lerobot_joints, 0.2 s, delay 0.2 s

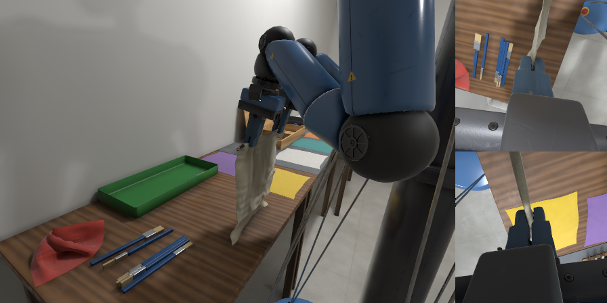R joints -47 -22 143 -9 -113 -48, 255 -77 294, 20 0 -98, 98 1 20, 8. L joints -40 -25 145 -8 -112 -53, 254 107 293, 19 1 -98, -98 0 -19, 2. Torso joints 845. Base. Camera -2 626 456, 50 -80 -32, -84 -54 4
{"right_j1.pos": -46.7, "right_j2.pos": -21.6, "right_j3.pos": 143.2, "right_j4.pos": -9.2, "right_j5.pos": -113.4, "right_j6.pos": -48.0, "right_grip.pos": 8, "left_j1.pos": -39.9, "left_j2.pos": -25.4, "left_j3.pos": 145.4, "left_j4.pos": -7.9, "left_j5.pos": -111.7, "left_j6.pos": -53.2, "left_grip.pos": 3, "t1.pos": 844.9, "forward.pos": 0.0, "left.pos": 0.0, "turn_left.pos": 0.0}

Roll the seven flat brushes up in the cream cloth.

{"right_j1.pos": -48.2, "right_j2.pos": -23.0, "right_j3.pos": 143.4, "right_j4.pos": -8.3, "right_j5.pos": -113.4, "right_j6.pos": -46.0, "right_grip.pos": 9, "left_j1.pos": -41.5, "left_j2.pos": -27.0, "left_j3.pos": 145.8, "left_j4.pos": -7.5, "left_j5.pos": -111.5, "left_j6.pos": -51.4, "left_grip.pos": 3, "t1.pos": 844.9, "forward.pos": -0.1, "left.pos": 0.1, "turn_left.pos": 0.0}
